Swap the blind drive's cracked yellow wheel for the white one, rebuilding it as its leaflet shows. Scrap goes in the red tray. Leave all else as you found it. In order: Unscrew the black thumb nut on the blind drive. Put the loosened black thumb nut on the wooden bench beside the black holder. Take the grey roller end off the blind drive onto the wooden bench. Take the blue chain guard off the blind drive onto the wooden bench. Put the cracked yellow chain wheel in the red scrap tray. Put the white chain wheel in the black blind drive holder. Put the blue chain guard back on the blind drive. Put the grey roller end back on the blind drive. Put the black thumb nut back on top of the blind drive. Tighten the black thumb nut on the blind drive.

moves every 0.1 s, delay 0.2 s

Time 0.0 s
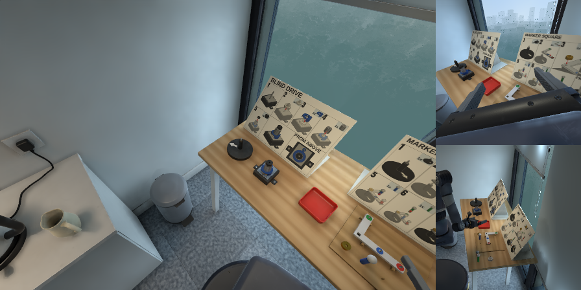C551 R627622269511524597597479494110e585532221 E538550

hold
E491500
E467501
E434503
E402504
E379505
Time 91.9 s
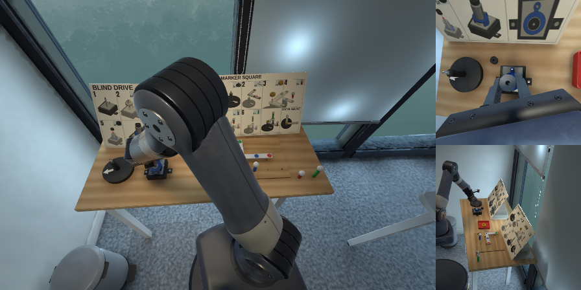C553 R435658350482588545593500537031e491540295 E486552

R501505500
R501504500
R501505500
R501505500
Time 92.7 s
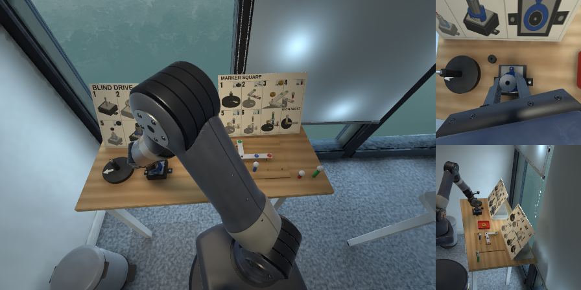C553 R435662350482588545593500538031e488542297 E486552

R502505500
R502505499
R502505500
R502505500
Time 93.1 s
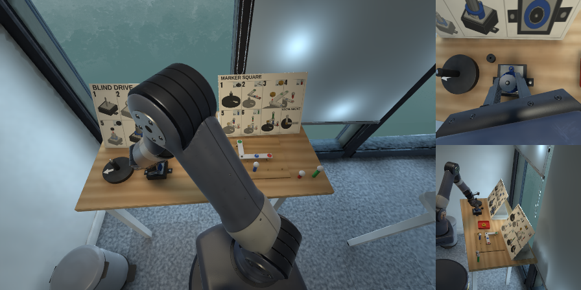C553 R435665350481587545593501538031e487543298 E486552

hold
hold
hold
R502500500500500500515
hold
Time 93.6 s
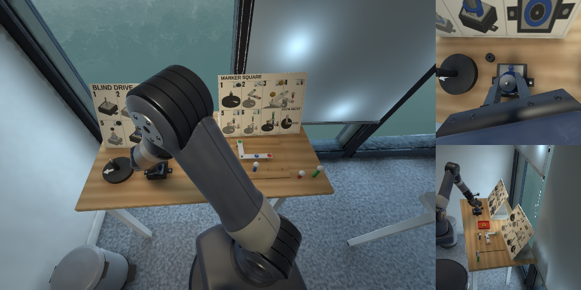C553 R435666350481587545593500538031e486544298 E486552

hold
hold
hold
hold
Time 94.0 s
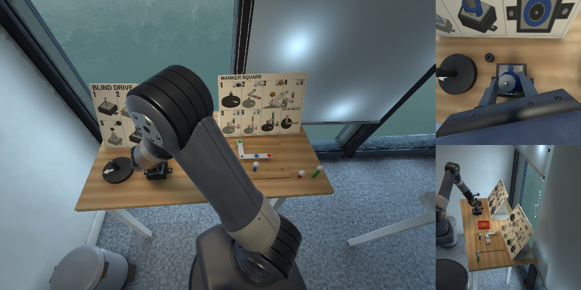C553 R435666350482588545593500538046e486544298 E486552

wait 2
R501489499
R501478499
R500470500499499499500
R498469503498499499500
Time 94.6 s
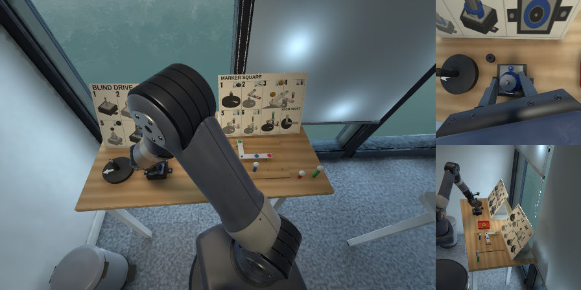C553 R435662350481587545593500538046e489541296 E486552

R493480507495499498500
R488495511491499495500
R482510515486498494500
R479518517484498493500
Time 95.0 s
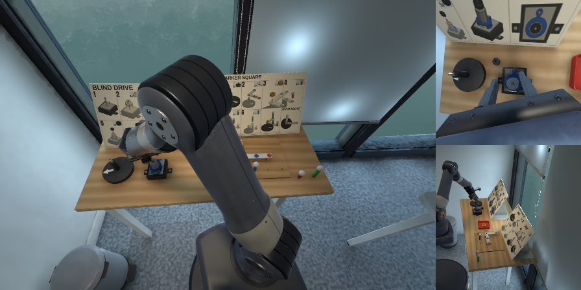C552 R427655358485591538592499538046e486541300 E486552

R478522519483498493500
R478522518483497493500
R481523516485497494500
R484522513488498495500
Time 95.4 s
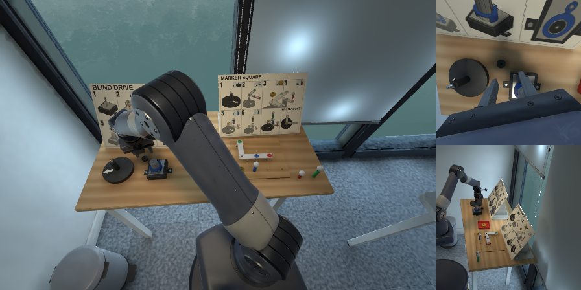C553 R422663361495599513591499542046e479555310 E486552

R491519508493499497500
R496515503
R499507500
R501502499500500501500
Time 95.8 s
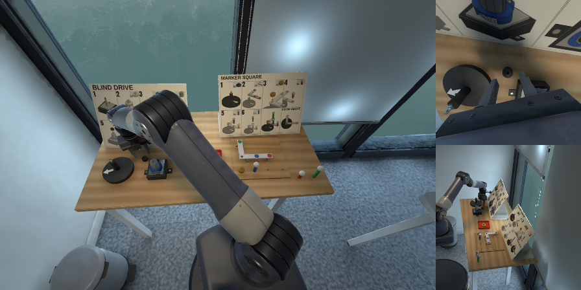C553 R417672364500600500590500544046e473568317 E486552

hold
R501499500500500500500
hold
hold
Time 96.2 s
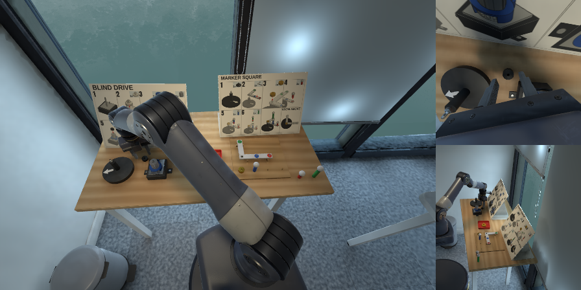C553 R417673364500600500590500544046e473569318 E486552

R501509499500500500496
R501518500
R501520500
R501515500
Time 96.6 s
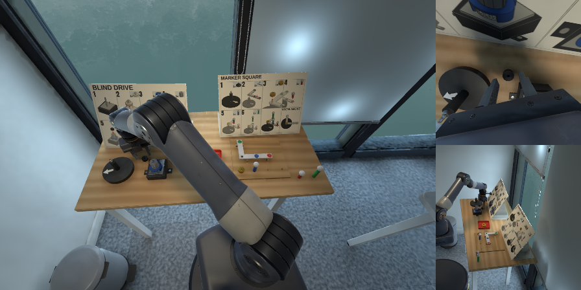C553 R417677364500600500590500544042e472571319 E486552

R501508499
hold
hold
hold
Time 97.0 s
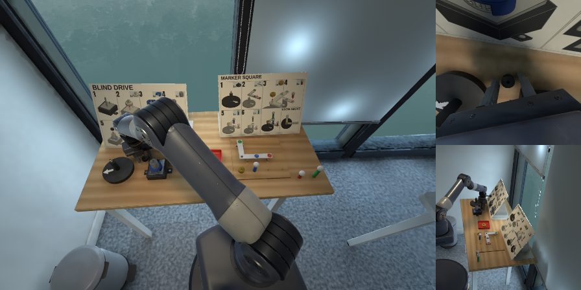C553 R417681364500600500590500544042e471573319 E486552

hold
R501498500500500500478
hold
hold
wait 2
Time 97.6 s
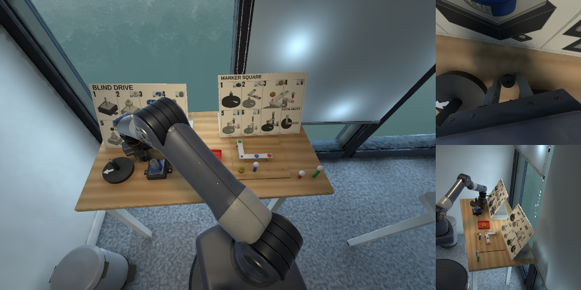C553 R417681364500600500590500544027e471573320 E486552

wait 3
R501490499
R502479498
R506468495500499500500
R511463490500497500500
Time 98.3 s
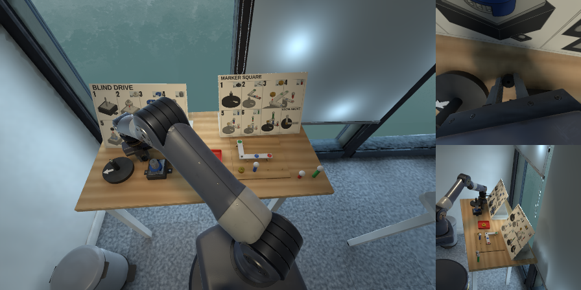C553 R417678364500600500590500544025e472571319 E486552

R519461483500495500500
R527464476500493500500
R529469475500492500500
R527474476500493500500
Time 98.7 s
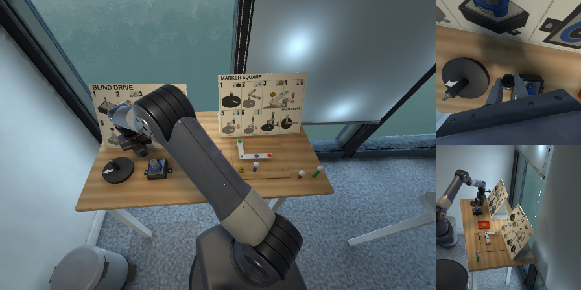C553 R423663359500600500587500549025e480556311 E486552

R523483480499494499500
R517492485499495499500
R510503492
R505509496
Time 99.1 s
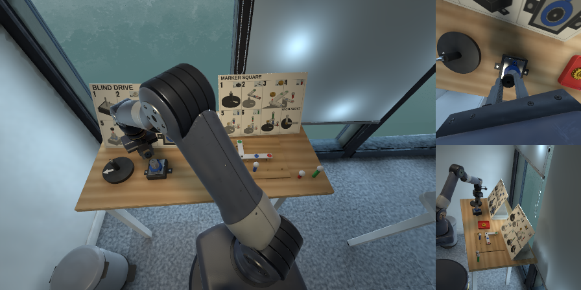C553 R433653350500600500582500558025e488545305 E486552

R503508499
hold
hold
hold
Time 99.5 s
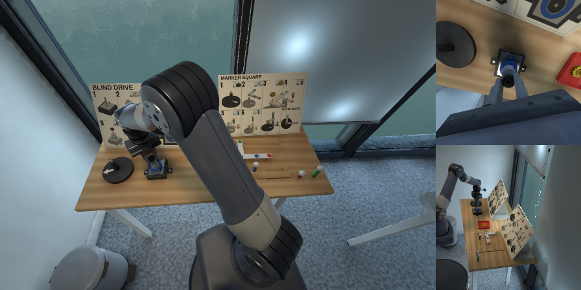C553 R435656348500600500581500559025e488546305 E486552

R500500500
R500501499
R500503499
R501504500
R501504500
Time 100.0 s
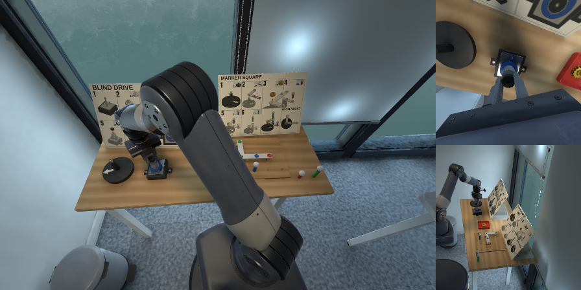C553 R435657348500600500581500559025e487546305 E486552

R501504500
R501503499
hold
hold
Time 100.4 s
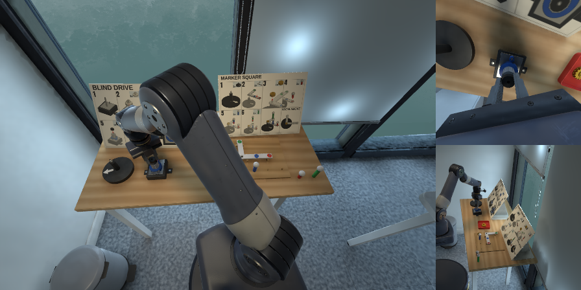C553 R435659349500600500581500559025e487547306 E486552

R501501499500511501500
R501501499500524501500
R501501499500539501500
R501501499499549501500
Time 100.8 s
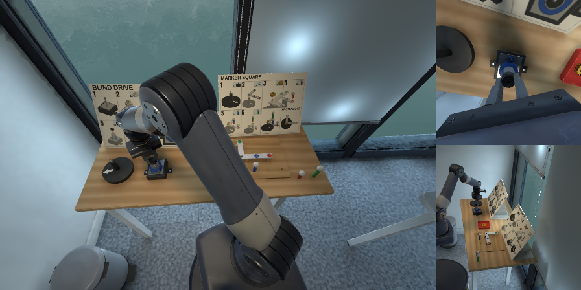C553 R435659349500600500590500544025e487547306 E486552

R500501499499554501500
R500501499499555501500
R500501499499555501500
R500501499499555501500
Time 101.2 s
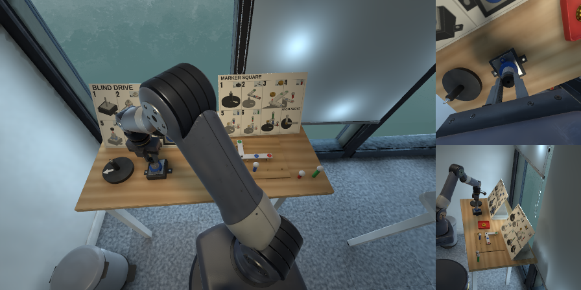C553 R435659349501600500595499468025e487547306 E486552

R500501499500556501500
R500501499500555502500
R500501499499554502500
R500501499499555501500
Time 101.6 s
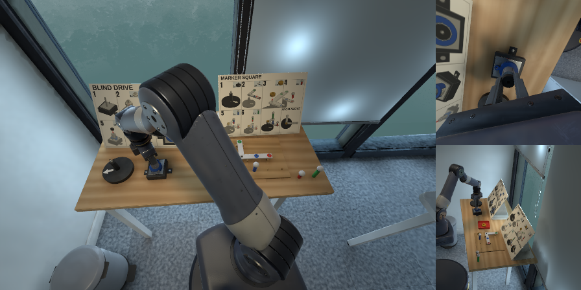C553 R435659349501600500541500409025e486547306 E486552

R500501499500555501500
R500501500500555501500
R500501500499556501500
R500501500500555502500
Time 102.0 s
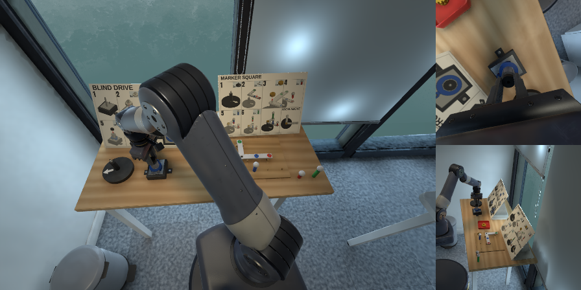C553 R435659348501600500461501408025e486547306 E486552

R500501500500556502500
R500501500499555501500
R500501500499555501500
R500501500500554501500
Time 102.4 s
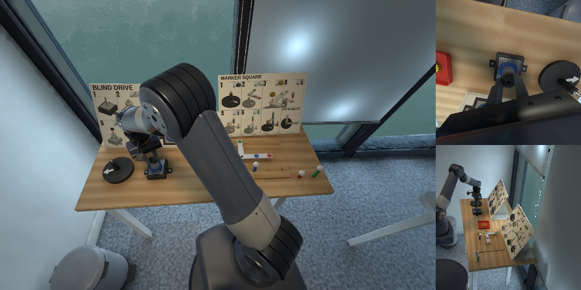C553 R435659348501600500406501467025e486547306 E486552

R500501500500555501500
R500501500500555502500
R500501500500556502500
R500501500499556502500
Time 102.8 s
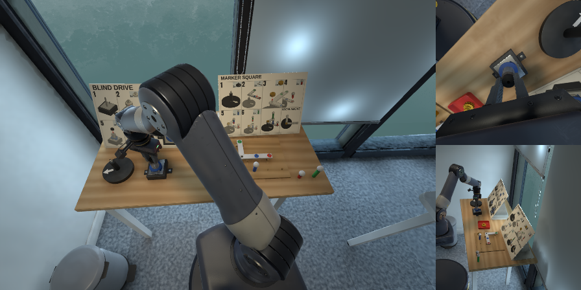C553 R435659348501600500411501546025e486547306 E486552

R501501500499556502500
R501501500500555501500
R501501500500554501500
R501501500500554501500
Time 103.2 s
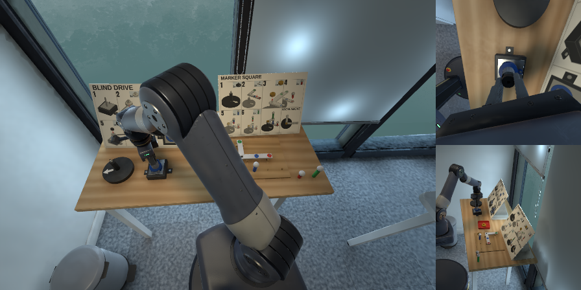C553 R435659348500600500474500597025e487547306 E486552

R501501500500545501500
R501501499500531501500
R501501499500517501500
R501501499500506500500
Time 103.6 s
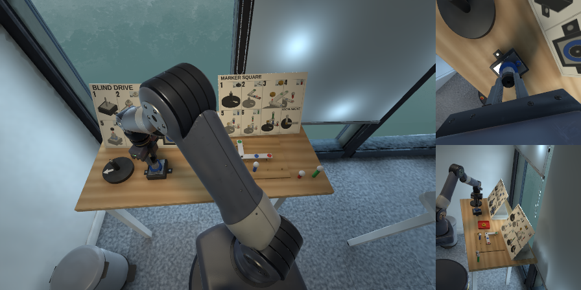C553 R435659349500600500538500592025e487547306 E486552

hold
hold
R501499500
hold
hold
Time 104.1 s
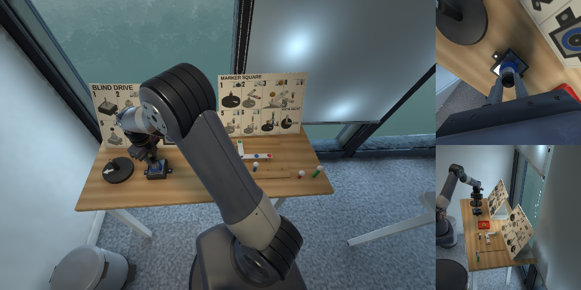C553 R435659348500600500543500590025e487547306 E486552

hold
R501499500500500500515
R501499500500500500509
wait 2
R501499499500499500500
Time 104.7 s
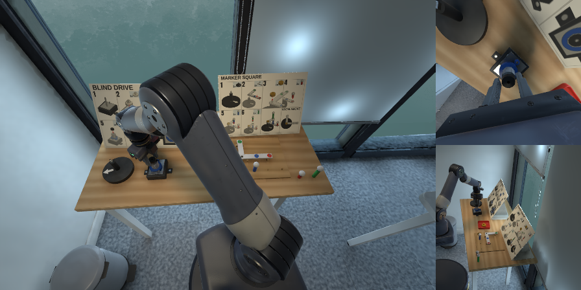C553 R435659349500600500543500590034e487547306 E486552

R501500499500489501500
R501501499500476501500
R501501499500462500500
R501500499501451499500
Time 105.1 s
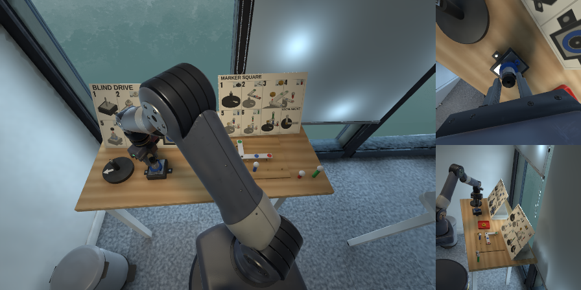C553 R435659348500600500532500595034e487547306 E486552

R501499500501447500500
R501499500500445500500
R502499500500445499500
R501499500501445499500
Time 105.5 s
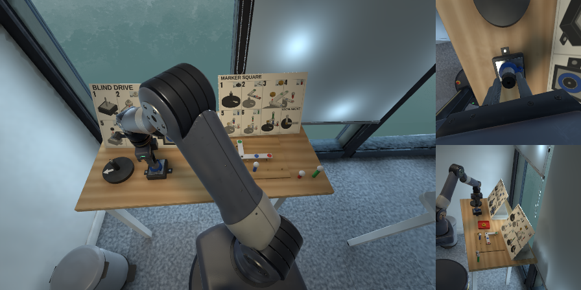C553 R435659348500600500460500592034e487547306 E486552

R501499499501445500500
R501499499500445500500
R501499500500445500500
R501499500501445500500
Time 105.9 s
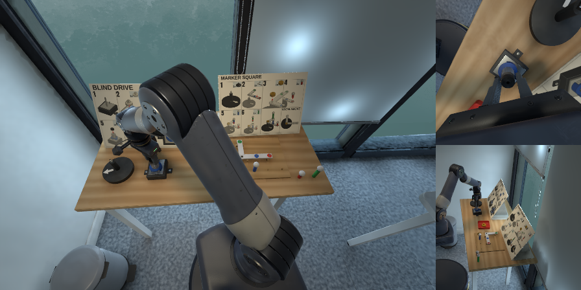C553 R435659348500600500405500532034e487547306 E486552

R501499500501446500500
R501499499501445499500
R502499500500445499500
R501499500500445500500
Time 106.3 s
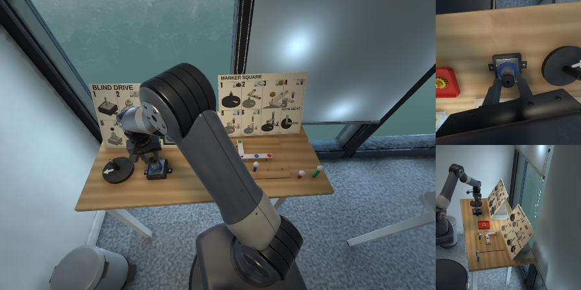C553 R435659348500600500413500452034e486547306 E486552

R501499500501446500500
R501499499501445500500
R501499499501444499500
R501499500501445499500
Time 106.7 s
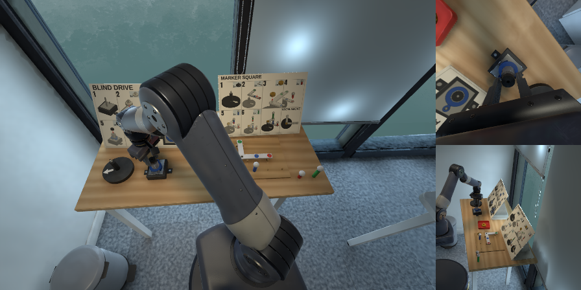C553 R435659348500600500478500403034e487547306 E486552

R501499500500445500500
R502499500500445500500
R501499500501446500500
R501499499501445500500
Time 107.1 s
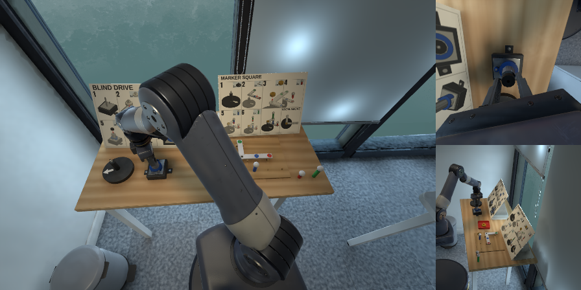C553 R435659348500600500557500418034e487547306 E486552

R501499499501445500500
R501499500501446500500
R501499500501452500500
R501499500500463500500
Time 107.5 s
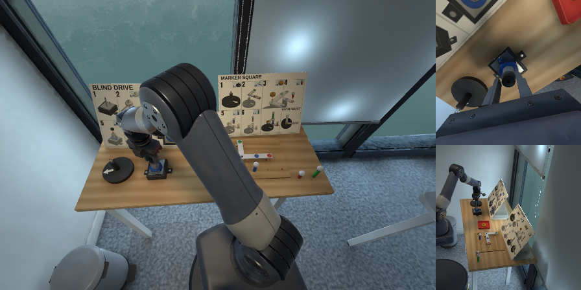C553 R435659348500600500599500487034e487547306 E486552

R501499499500478500500
hold
hold
R501500500500500500486
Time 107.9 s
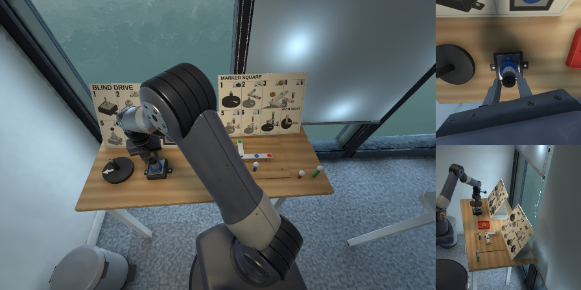C553 R435659348500600500594500533034e487547306 E486552

hold
hold
hold
R500499500500501500500
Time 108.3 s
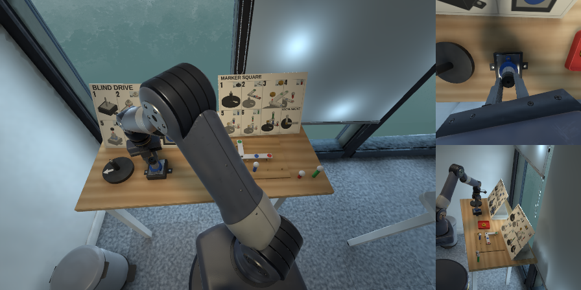C553 R435659348500600500594500533025e487547306 E486552

R500499500500511500494
R500499499500525501500
R500499499500539501500
R500499499500550500500
R500499499499554501500
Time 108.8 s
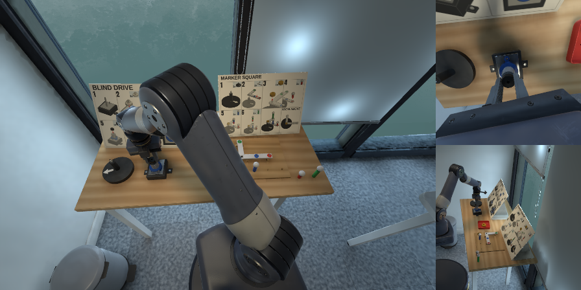C553 R435659348500600500600500508025e487547306 E486552

R500499499499555501500
R500499499499555501500
R500499499499556501500
R500499499499556501500
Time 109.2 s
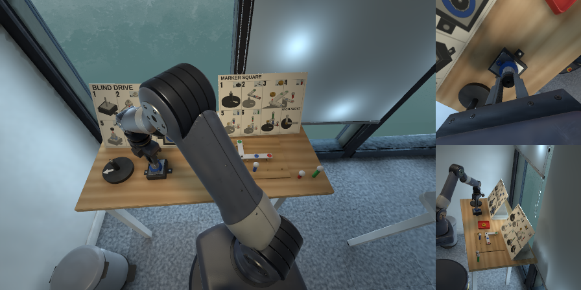C553 R435659348501600500575500434025e486547306 E486552

R500499499500556502500
R500499499500555502500
R500499500499555501500
R500499500499555501500
